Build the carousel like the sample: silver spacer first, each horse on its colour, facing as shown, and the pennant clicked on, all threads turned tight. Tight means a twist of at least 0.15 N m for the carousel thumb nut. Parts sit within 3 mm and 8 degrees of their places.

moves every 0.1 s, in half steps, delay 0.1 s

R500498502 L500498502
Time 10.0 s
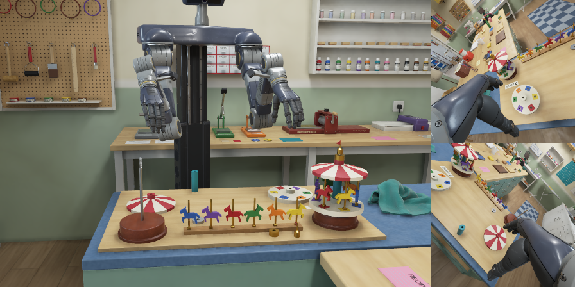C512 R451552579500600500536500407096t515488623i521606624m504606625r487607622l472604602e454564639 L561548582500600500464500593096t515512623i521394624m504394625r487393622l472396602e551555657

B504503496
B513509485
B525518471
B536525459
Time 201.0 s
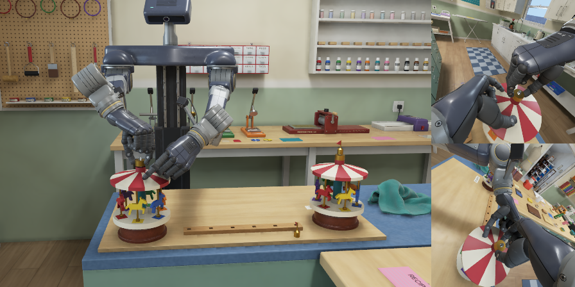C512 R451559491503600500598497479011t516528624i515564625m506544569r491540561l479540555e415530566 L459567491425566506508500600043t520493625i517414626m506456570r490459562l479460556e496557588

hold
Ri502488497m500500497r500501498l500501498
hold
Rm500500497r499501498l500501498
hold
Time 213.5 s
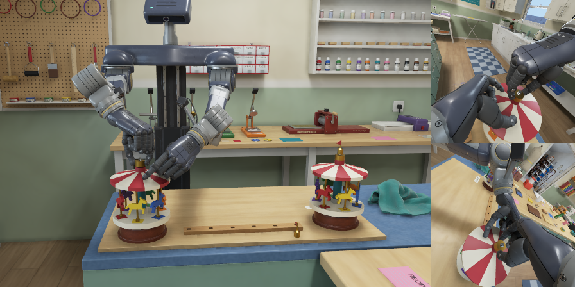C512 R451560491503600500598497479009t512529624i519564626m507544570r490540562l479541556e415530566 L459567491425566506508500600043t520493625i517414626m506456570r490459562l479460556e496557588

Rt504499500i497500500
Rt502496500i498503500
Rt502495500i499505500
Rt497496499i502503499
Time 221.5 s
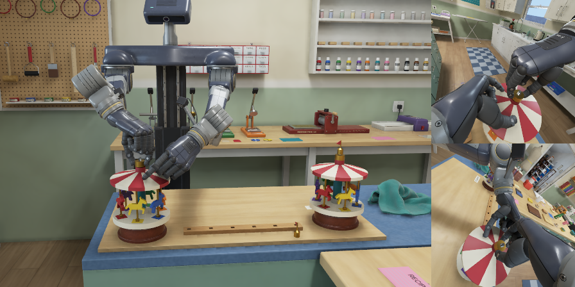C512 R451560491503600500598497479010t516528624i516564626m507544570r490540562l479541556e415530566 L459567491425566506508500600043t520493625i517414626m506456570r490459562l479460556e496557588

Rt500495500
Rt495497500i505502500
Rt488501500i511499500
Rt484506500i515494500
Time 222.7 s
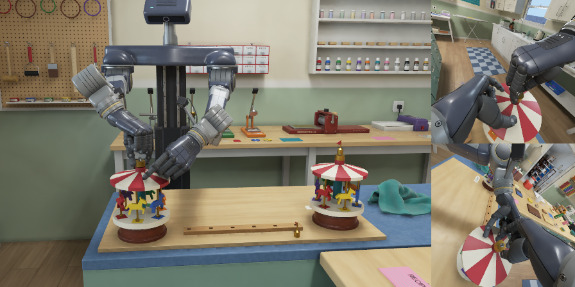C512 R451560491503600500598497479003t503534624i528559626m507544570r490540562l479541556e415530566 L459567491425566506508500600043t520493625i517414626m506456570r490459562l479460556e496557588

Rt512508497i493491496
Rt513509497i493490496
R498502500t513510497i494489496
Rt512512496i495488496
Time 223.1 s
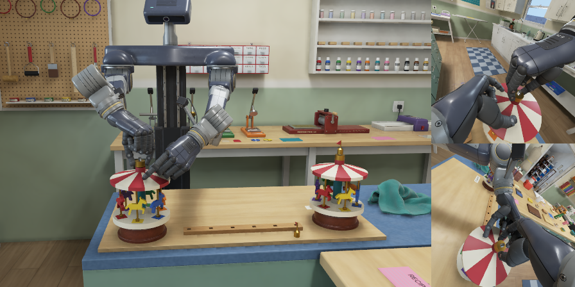C512 R451560491503600500598497479008t507530624i522563626m507544570r490540562l479541556e415530566 L459567491425566506508500600043t520493625i517414626m506456570r490459562l479460556e496557588

Rt510513496
Rt505500500i498500500
Rt503497500i499503500
Rt502495500i499504500
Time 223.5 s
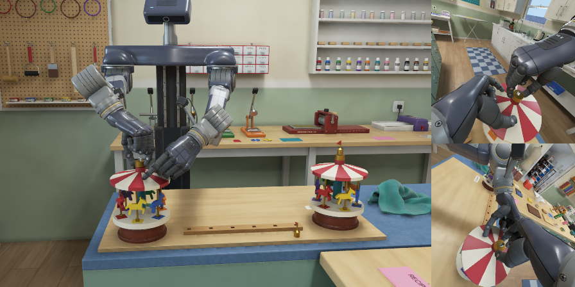C512 R451560491503600499598497479012t516528624i515566626m507544570r490540562l479541556e415530566 L459567491425566506508500600043t520493625i517414626m506456570r490459562l479460556e496557588

Rt498496499i502503499
Rt490499499i508500499
Rt484504500i514496500
Rt485508500i515493500
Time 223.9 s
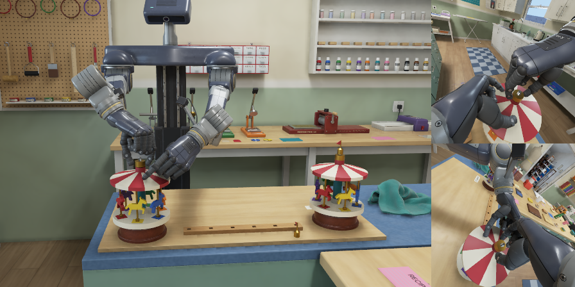C512 R451560491503600500598497479017t510524624i521568626m507544570r490540562l479541556e415530566 L459567491425566506508500600043t520493625i517414626m506456570r490459562l479460556e496557588

Rt492509500i508492500
Rt501510500i499490499
Rt508512499i493488497
Rt510511498i493488496
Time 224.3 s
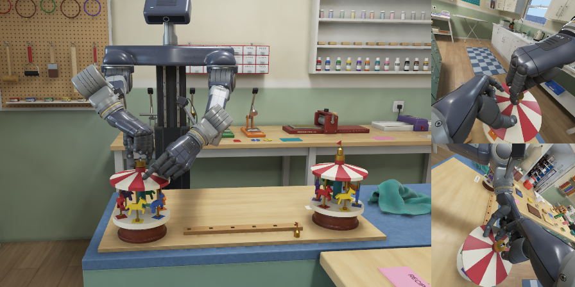C512 R451560491503600500598497479001t501535624i530559626m507544570r490540562l479541556e415530566 L459567491425566506508500600043t520493625i517414626m506456570r490459562l479460556e496557588

Rt510506499i494491497
Rt510506499
Rt511506499i494491497
Rt511507498i493491496
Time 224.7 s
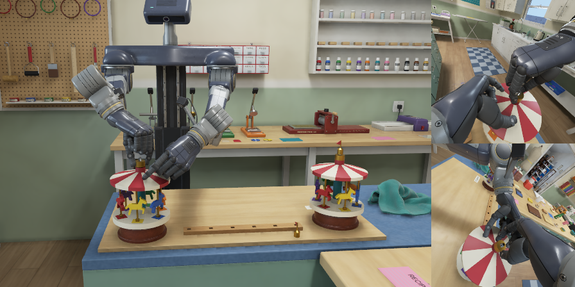C512 R451560491503600500598497479003t504534624i528559626m507544570r490540562l479541556e415530566 L459567491425566506508500600043t520493625i517414626m506456570r490459562l479460556e496557588

Rt512508497i493491496
Rt512510496i493490495
Rt511511496i495489496
Rt509512496i496488496
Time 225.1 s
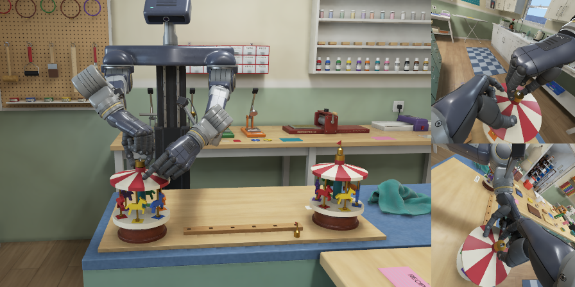C512 R451560491503600500598497479009t512530624i520564626m507544570r490540562l479541556e415530566 L459567491425566506508500600043t520493625i517414626m506456570r490459562l479460556e496557588

Rt507512496
Rt503497500i498502500
Rt501494500i499505500
Rt499495500i500505500
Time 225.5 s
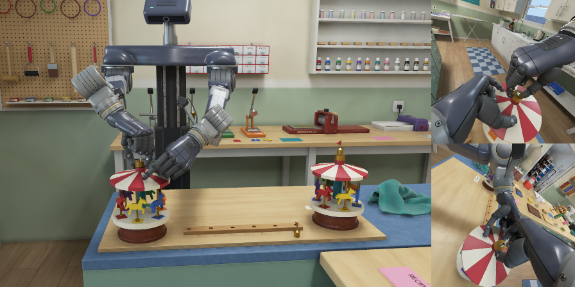C512 R451560491503600500598497479012t517528624i515565626m507544570r490540562l479541556e415530566 L459567491425566506508500600043t520493625i517414626m506456570r490459562l479460556e496557588

Rt493497500i506502500
Rt487502500i513498500
Rt484507500i515493500
Rt489509500i511492500
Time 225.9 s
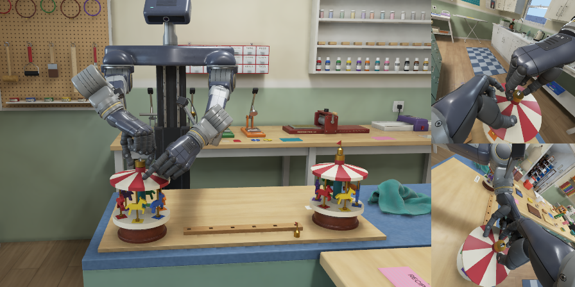C512 R451560491503600500598497479017t510524624i522568626m507544570r490540562l479541556e415530566 L459567491425566506508500600043t520493625i517414626m506456570r490459562l479460556e496557588

Rt497509500i502491499
Rt506511499i495489497
Rt510512498i493488496
Rt510507499i494491497
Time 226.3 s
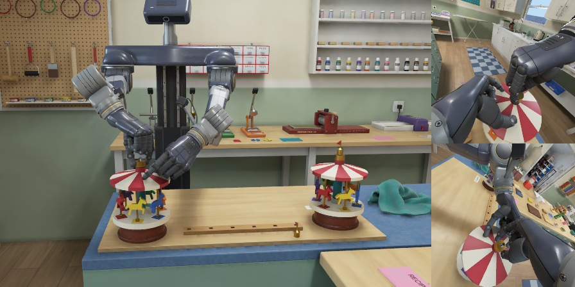C512 R451560491503600500598497479001t502535624i530558625m507544570r490540562l479541556e415530566 L459567491425566506508500600043t520493625i517414626m506456570r490459562l479460556e496557588

hold
Rt510506499i494492497
Rt511507498i493491496
Rt512507497i493491496
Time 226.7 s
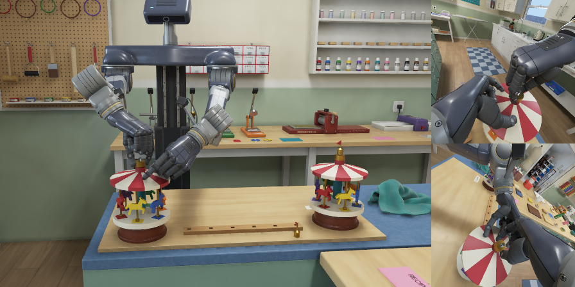C512 R451560491503600500598497479003t504533624i527560626m507544570r490540562l479541556e415530566 L459567491425566506508500600043t520493625i517414626m506456570r490459562l479460556e496557588

Rt512509497i493490496
Rt512510496i494489496
Rt511512496i495488496
hold
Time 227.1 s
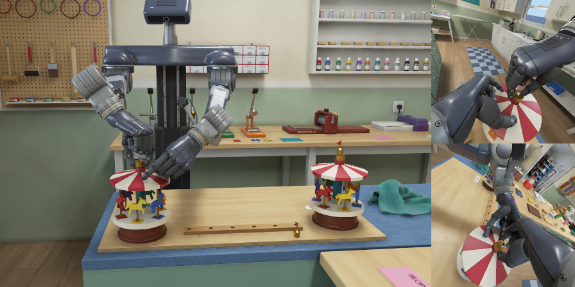C512 R451560491503600500598497479010t512529624i518563626m507544570r490540562l479541556e415530566 L459567491425566506508500600043t520493625i517414626m506456570r490459562l479460556e496557588

R498500502t503499500i498501500
Rt501496500i499504500
Rt501495500i500505500
Rt496497500i503503500
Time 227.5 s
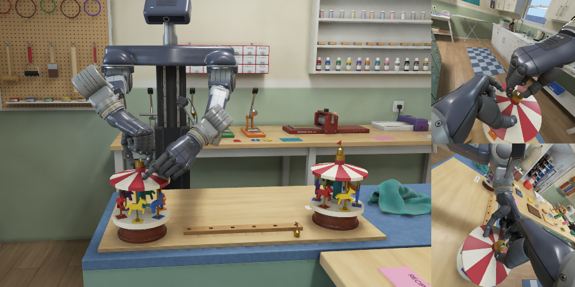C512 R451560491503600500598497479014t516526624i515567626m507544570r490540562l479541556e415530566 L459567491425566506508500600043t520493625i517414626m506456570r490459562l479460556e496557588

Rt489501500i510500500
Rt484505500i514495500
Rt486508500i514492500
Rt494509499i506492499
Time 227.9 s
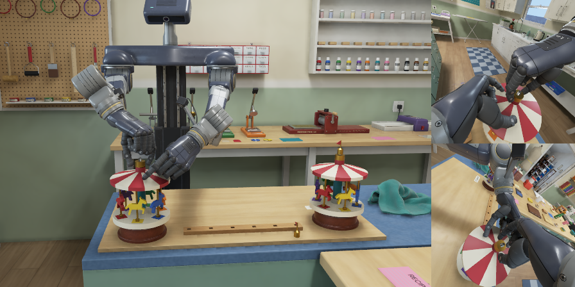C512 R451560491503600500598497479013t503527624i528566626m507544570r490540562l479541556e415530566 L459567491425566506508500600043t520493625i517414626m506456570r490459562l479460556e496557588

Rt503511499i498490498
Rt509512499i493488497
Rt511507500
Ri494491497
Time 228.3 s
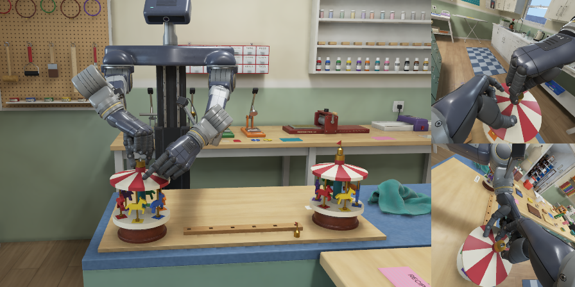C512 R451560491503600500598497479001t502535624i530559626m507544570r490540562l479541556e415530566 L459567491425566506508500600043t520493625i517414626m506456570r490459562l479460556e496557588

Rt510507499
Rt511507498i494491496
Rt512508497i493491496
Rt513508497i493491496
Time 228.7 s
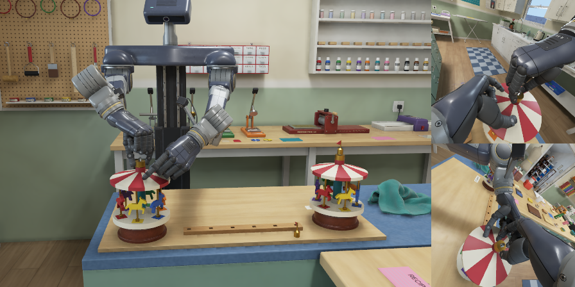C512 R451560491503600500598497479004t504533624i527560626m507544570r490540562l479541556e415530566 L459567491425566506508500600043t520493625i517414626m506456570r490459562l479460556e496557588

Rt513510497i493490496
Ri494488496
Rt510513496
Rt505500500i497500500
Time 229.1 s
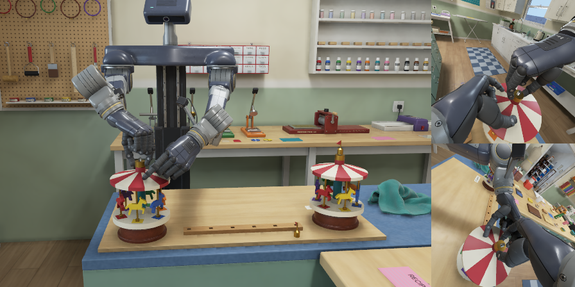C512 R451560491503600500598497479010t513529624i517564626m507544570r490540562l479541556e415530566 L459567491425566506508500600043t520493625i517414626m506456570r490459562l479460556e496557588

Rt503497500i498502500
Rt502496499i499504499
Rt499497499i501503499
Rt492499500i507501500
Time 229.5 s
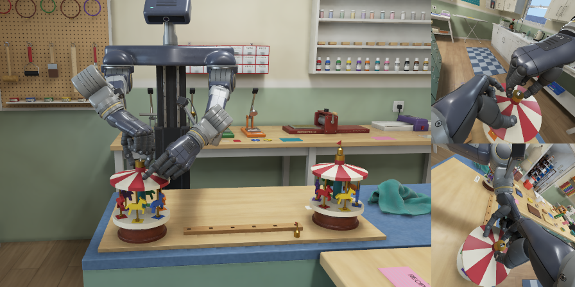C512 R451560491503600500598497479015t517525624i515567626m507544570r490540562l479541556e415530566 L459567491425566506508500600043t520493625i517414626m506456570r490459562l479460556e496557588

Rt485503500i513497500
Rt484507500i515493500
Rt490508500i509492500
Rt500510500i501491499
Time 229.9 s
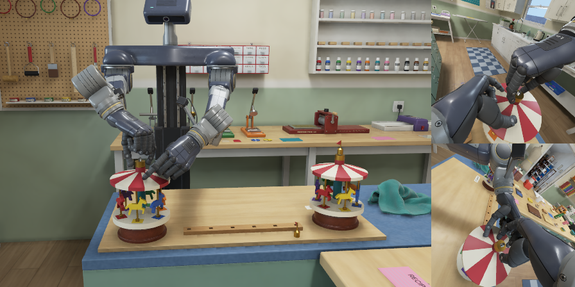C512 R451560491503600500598497479010t500529624i530564626m507544570r490540562l479541556e415530566 L459567491425566506508500600043t520493625i517414626m506456570r490459562l479460556e496557588

Rt507512499i494489498
Rt510512498i493488496
Rt511507499i494490497
hold
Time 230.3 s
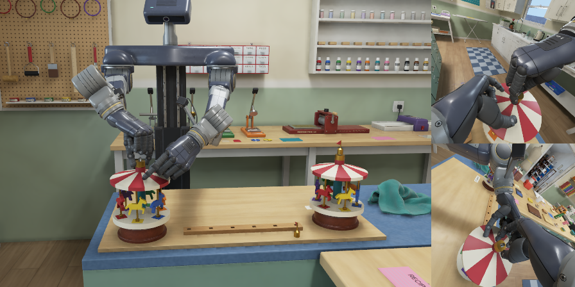C512 R451560491503600500598497479001t501535624i529559626m507544570r490540562l479541556e415530566 L459567491425566506508500600043t520493625i517414626m506456570r490459562l479460556e496557588

Rt511507499i494491497
R498502502t512507498i493491496
Rt512508497i492491496
Rt513509497i493490496
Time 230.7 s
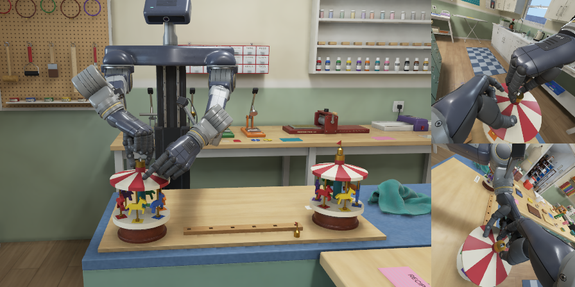C512 R451560491503600500598497479006t505532624i525562626m507544570r490540562l479541556e415530566 L459567491425566506508500600043t520493625i517414626m506456570r490459562l479460556e496557588

Rt512511496i494488496
Rt510512496i496488496
Rt508513496
Rt503498500i498501500
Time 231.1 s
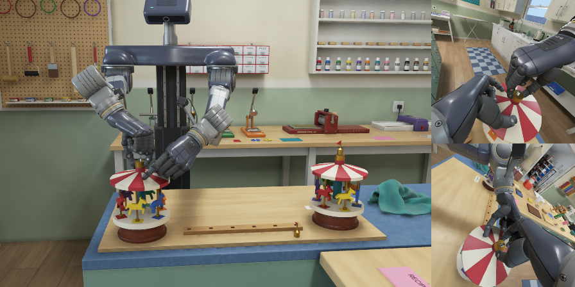C512 R451560491503600500598497479010t515529624i516564626m507544570r490540562l479541556e415530566 L459567491425566506508500600043t520493625i518414626m506456570r490459562l479460556e496557588

Rt502495500i499504500
Rt500495500i499504500
Rt495497500i505502500
Rt487501500i511499500
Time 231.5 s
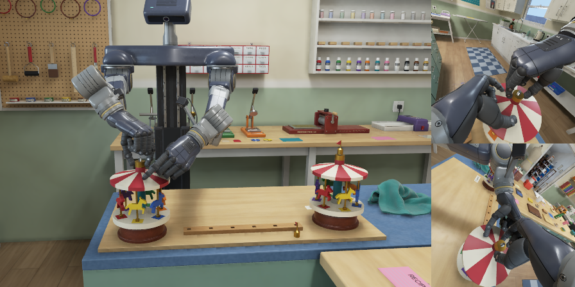C512 R451560491503600500598497479016t517524624i515568626m507544570r490540562l479541556e415530566 L459567491425566506508500600043t520493625i517414626m506456570r490459562l479460556e496557588

Rt484506500i515495500
Rt486508500i512493500
Rt496509500i505492499
Rt505511499i497489498
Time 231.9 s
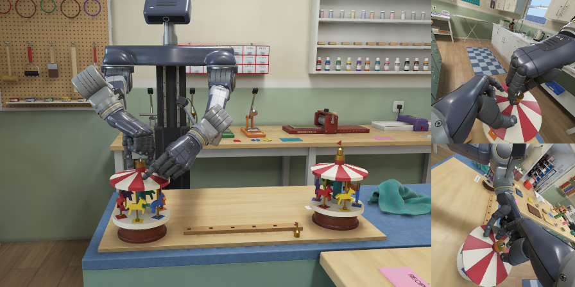C512 R451560491503600500598497479008t499530624i532563626m507544570r490540562l479541556e415530566 L459567491425566506508500600043t520493625i518414626m506456570r490459562l479460556e496557588

Rt510512498i493487496
Rt510507499i493491497
Rt510506499
Rt510506499i494492497
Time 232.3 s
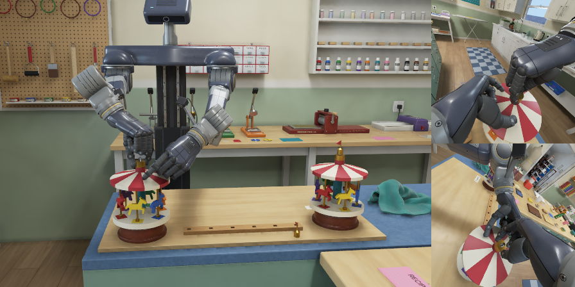C512 R451560491503600500598497479001t502535624i528558626m507544570r490540562l479541556e415530566 L459567491425566506508500600043t520493625i518414626m506456570r490459562l479460556e496557588

Rt511507498i494492496
Rt512508497i494491496
Rt512509497i493491496
Rt512510497i494490496
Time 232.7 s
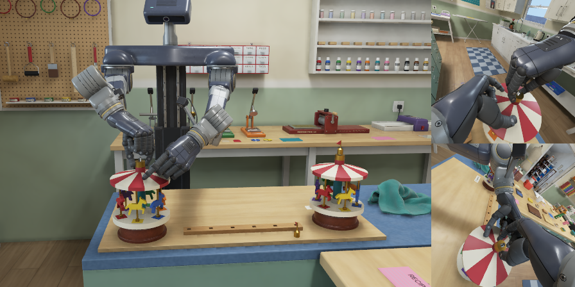C512 R451560491503600500598497479006t506532624i524561626m507544570r490540562l479541556e415530566 L459567491425566506508500600043t520493625i518414626m506456570r490459562l479460556e496557588

Rt511511496i495489496
Rt509512496
Rt505499500i497501500
Rt504496500i498504500
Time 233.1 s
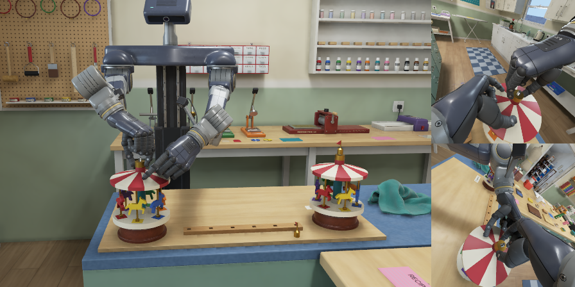C512 R451561491503600500598497479010t513529624i517564626m507544570r490540562l479541556e415530566 L459567491425566506508500600043t519493625i518414626m506456570r490459562l479460556e496557588

Rt503495500i498505500
Rt498496500i502503500
Rt491499500i509500500
Rt485504500i514496500
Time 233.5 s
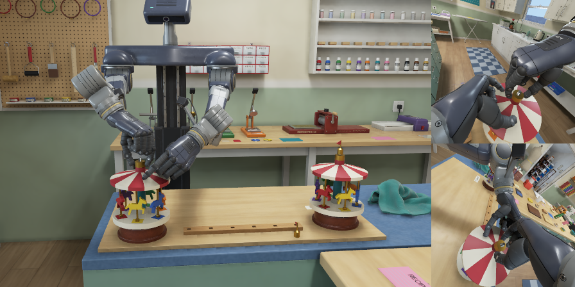C512 R451560491503600500598497479017t515524624i517569626m507544570r490540562l479541556e415530566 L459567491425566506508500600043t520493625i518414626m506456570r490459562l479460556e496557588

Rt485508500i514493500
Rt491509500i507492500
Rt501510499i499490498
Rt508512499i494488497
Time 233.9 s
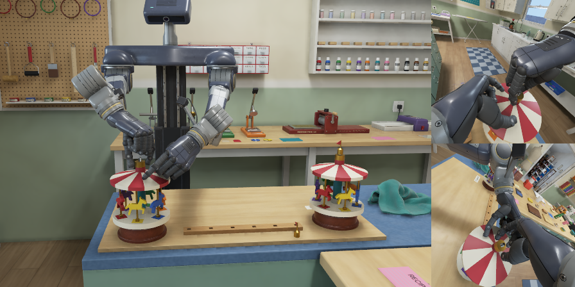C512 R451560491503600500598497479005t499532624i531561626m507544570r490540562l479541556e415530566 L459567491425566506508500600043t520493625i518414626m506456570r490459562l479460556e496557588

Rt510511498i493488496
Rt510506500i494491498
Rt510506499i494492497
Rt511506499
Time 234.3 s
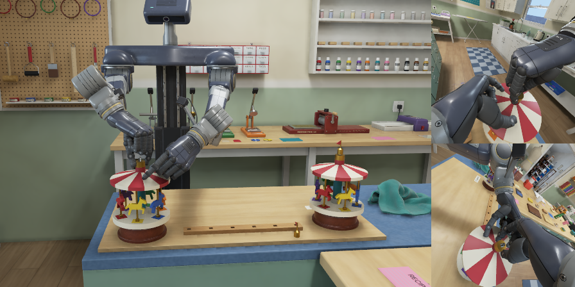C512 R451560491503600500598497479001t502535624i528558626m507544570r490540562l479541556e415530566 L459567491425566506508500600043t519493625i518414626m506456570r490459562l479460556e496557588

Rt512506498i493492496
Rt513508497i493491496
Rt513509497i493490496
Rt512511496i495489496
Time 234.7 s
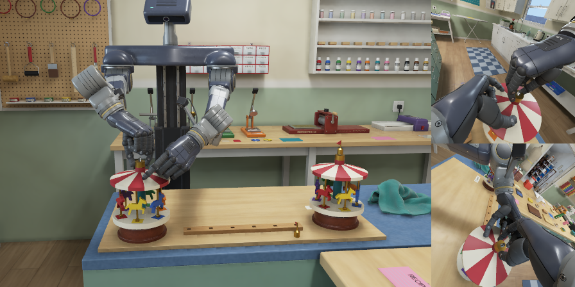C512 R451560491503600500598497479007t508531624i522562626m507544570r490540562l479541556e415530566 L459567491425566506508500600043t520493625i518414626m506456570r490459562l479460556e496557588

Rt510512496i496488496
Rt509513496
Rt505497500i498503500
Rt503495500i499505500
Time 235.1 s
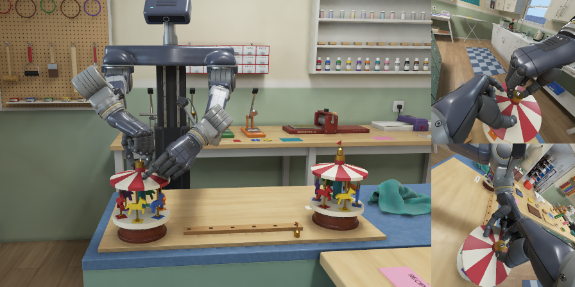C512 R451560491503600500598497479010t515529624i515564626m507544570r490540562l479541556e415530566 L459567491425566506508500600043t520493625i518414626m506456570r490459562l479460556e496557588

Rt500495500i501505500
R500502502t493497500i506502500
Rt486502500i512498500
Rt484507500i515494500
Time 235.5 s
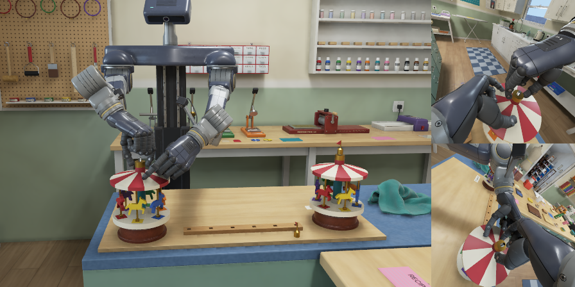C512 R451561491503600500598497479017t512524624i519568626m507544570r490540562l479541556e415530566 L459567491425566506508500600043t520493625i518414626m506456570r490459562l479460556e496557588

Rt489509500i511492500
Rt498509500i503491499
Rt506511499i495489498
Rt509512498i492487496
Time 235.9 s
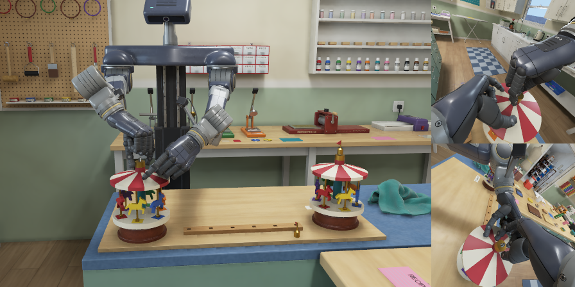C512 R451561491503600500598497479002t500534624i531559626m507544570r490540562l479541556e415530566 L459567491425566506508500600043t520493625i518414626m506456570r490459562l479460556e496557588

Rt510507499i494491497
Rt510506499
Rt511506499i495492497
Rt511507498i493492496
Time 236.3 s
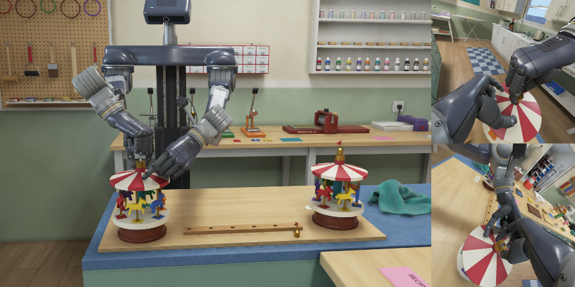C512 R451561491503600500598497479002t503534624i528558626m507544570r490540562l479541556e415530566 L459567491425566506508500600043t520493625i518414626m506456570r490459562l479460556e496557588

Rt513508497i493492496
Rt513509497i493491496
Rt513510497i494490496
Ri495489496
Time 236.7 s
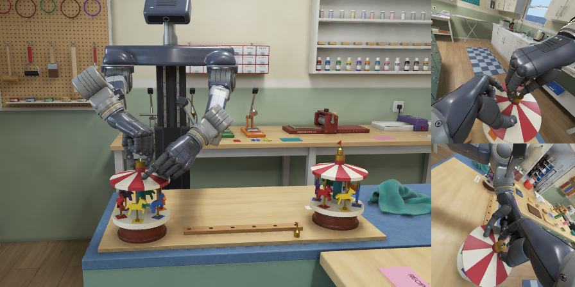C512 R451561491503600500598497479009t509530624i521563626m507544570r490540562l479541556e415530566 L459567491425566506508500600043t520493625i518414626m506456570r490459562l479460556e496557588

Rt510513496
Rt505499500i497502500
Rt504496500i498505500
Rt503495500i499505500
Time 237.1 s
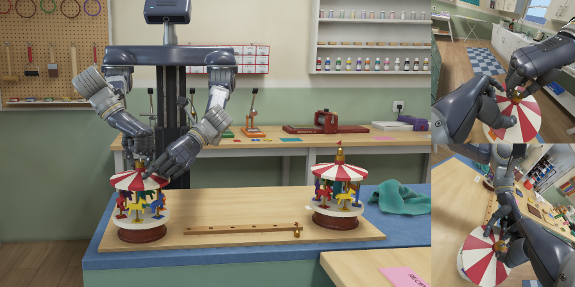C512 R451561491503600500598497479012t515528624i515565626m507544570r490540562l479541556e415530566 L459567491425566506508500600043t519493625i518414626m506456570r490459562l479460556e496557588

Rt497497500i503503500
Rt490500500i510500500
Rt484505500i514495500
Rt485508500i513493500
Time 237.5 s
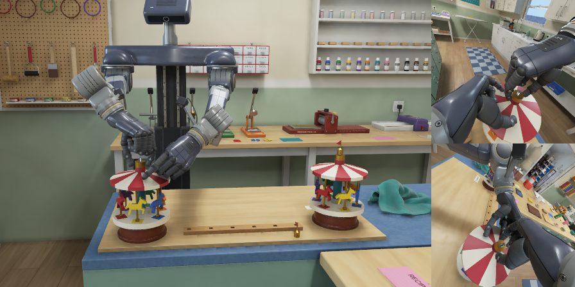C512 R451561491503600500598497479016t509525624i522568626m507544570r490540562l479541556e415530566 L459567491425566506508500600043t519493625i518414626m506456570r490459562l479460556e496557588

Rt493509499i506492499
Rt503511499i498490498
Rt510512498i494487497
Rt511507500i494490498
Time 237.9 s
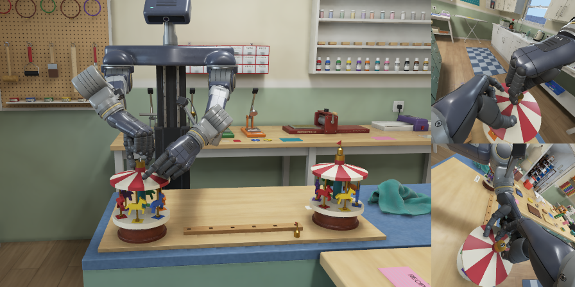C512 R451561491503600500598497479001t501535624i530558625m507544570r490540562l479541556e415530566 L459567491425566506508500600043t519493625i518414626m506456570r490459562l479460556e496557588

hold
Rt510506499i494492497
Rt511506498i494492496
Rt512507498i493492496
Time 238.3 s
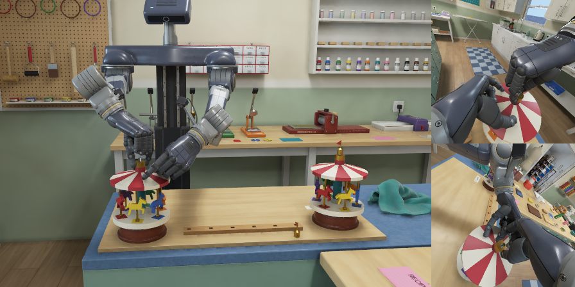C512 R451560491503600500598497479001t502534624i527558626m507544570r490540562l479541556e415530566 L459567491425566506508500600043t519493625i518414626m506456570r490459562l479460556e496557588

Rt514508497i493492496
Rt513509497i493491496
Rt513511496i495490496
Ri497488496
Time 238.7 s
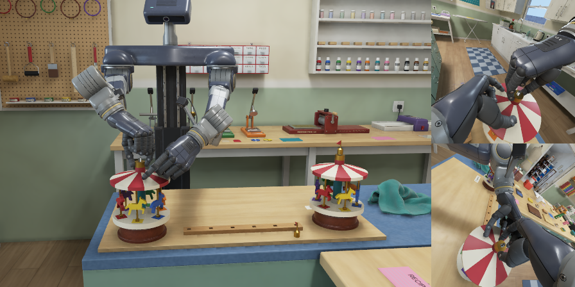C512 R451561491503600500598497479009t510530624i519563626m507544570r490540562l479541556e415530566 L459567491425566506508500600043t519493625i518414626m506456570r490459562l479460556e496557588

Rt506499500i497501500
Rt505497500i498503500
Rt504495500i498505500
Rt500496500i501504500
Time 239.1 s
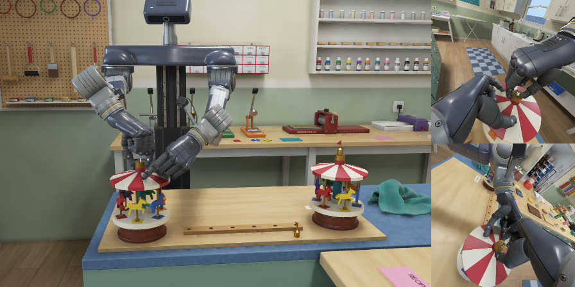C512 R451561491503600500598497479013t516527624i515566626m507544570r490540562l479541556e415530566 L459567491425566506508500600043t519493625i518414626m506456570r490459562l479460556e496557588

Rt492499500i507502500
Rt485503500i513497500
Rt484507500i515493500
Rt490508500i509492500
